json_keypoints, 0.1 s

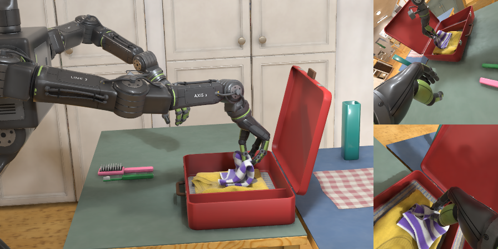R 673 -33 98, -21 1 -98, 96 18 -20, 3, tips 10 32 125, 22 48 125, 6 53 128, -13 49 122, -27 49 109. L 457 256 145, 8 -1 -100, -75 66 -6, 30, tips 15 -24 124, 21 -69 125, 4 -70 125, -12 -70 122, -28 -72 109. Base. Camera 456 -1635 672, 2 96 -28, 100 -4 -5
{"right": {"points": [697.5, -33.5, 215.9, 661.6, -34.7, 100.8, 684.0, -30.5, 96.1], "thumb": [9.7, 32.0, 124.8], "index": [21.7, 47.8, 124.9], "middle": [5.7, 52.8, 127.6], "ring": [-12.7, 48.6, 122.3], "little": [-27.3, 48.5, 109.5]}, "left": {"points": [447.7, 257.1, 264.3, 438.1, 273.0, 143.1, 475.6, 239.7, 146.2], "thumb": [15.1, -24.2, 124.2], "index": [20.9, -69.2, 125.3], "middle": [3.8, -69.6, 125.2], "ring": [-12.4, -69.9, 121.6], "little": [-27.8, -71.7, 109.3]}, "base": [0.0, 0.0, 0.000]}

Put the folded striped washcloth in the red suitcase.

{"right": {"points": [699.3, -34.4, 208.1, 668.8, -34.6, 91.6, 688.2, -31.2, 88.2], "thumb": [20.0, 74.4, 104.5], "index": [18.5, 26.5, 113.3], "middle": [5.0, 37.0, 118.9], "ring": [-12.3, 47.0, 121.6], "little": [-27.2, 49.0, 109.4]}, "left": {"points": [447.7, 257.2, 264.3, 438.0, 273.1, 143.1, 475.7, 239.7, 146.2], "thumb": [15.1, -24.3, 124.2], "index": [20.8, -69.9, 125.4], "middle": [3.8, -69.9, 125.7], "ring": [-12.0, -69.5, 121.2], "little": [-27.0, -72.1, 108.9]}, "base": [-0.2, 0.1, 0.000]}
